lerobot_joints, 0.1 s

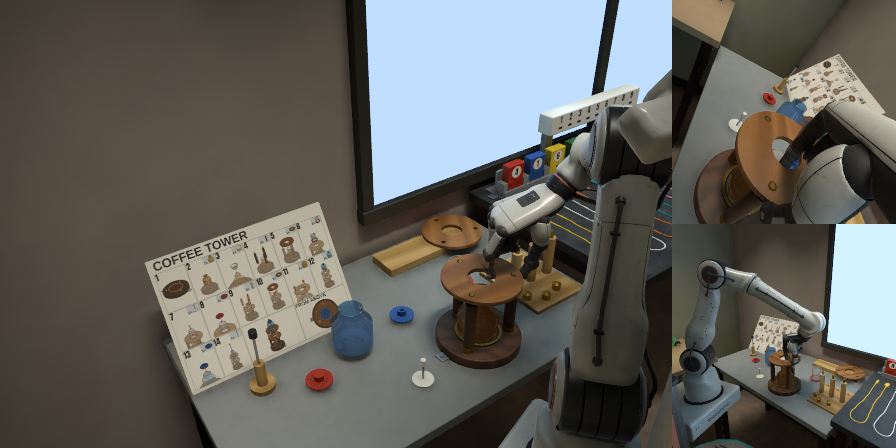R joints 66 12 110 9 100 -160, 347 -302 181, 9 9 -99, 65 75 13, 31, tips 22 31 177, 22 102 178, 9 64 89, -15 61 79, -31 59 72. Torso joints 396. Base. Camera -84 663 935, 59 -62 -52, -75 -66 -7
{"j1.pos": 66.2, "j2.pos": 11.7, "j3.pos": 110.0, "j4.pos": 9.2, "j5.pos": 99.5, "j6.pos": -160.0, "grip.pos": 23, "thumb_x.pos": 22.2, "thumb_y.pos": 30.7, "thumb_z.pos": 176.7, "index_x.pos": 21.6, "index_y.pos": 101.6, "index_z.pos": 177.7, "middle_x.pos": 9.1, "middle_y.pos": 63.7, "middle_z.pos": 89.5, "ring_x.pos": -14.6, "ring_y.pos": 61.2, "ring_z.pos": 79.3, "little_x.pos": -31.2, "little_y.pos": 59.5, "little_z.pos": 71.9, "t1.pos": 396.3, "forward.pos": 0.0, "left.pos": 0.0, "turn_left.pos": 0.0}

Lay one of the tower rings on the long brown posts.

{"j1.pos": 66.2, "j2.pos": 11.8, "j3.pos": 110.1, "j4.pos": 9.4, "j5.pos": 99.5, "j6.pos": -160.1, "grip.pos": 11, "thumb_x.pos": 24.2, "thumb_y.pos": 49.8, "thumb_z.pos": 172.7, "index_x.pos": 23.5, "index_y.pos": 85.0, "index_z.pos": 174.2, "middle_x.pos": 9.1, "middle_y.pos": 63.7, "middle_z.pos": 88.5, "ring_x.pos": -15.0, "ring_y.pos": 61.7, "ring_z.pos": 78.9, "little_x.pos": -30.5, "little_y.pos": 59.4, "little_z.pos": 71.9, "t1.pos": 396.3, "forward.pos": 0.1, "left.pos": 0.0, "turn_left.pos": 0.0}
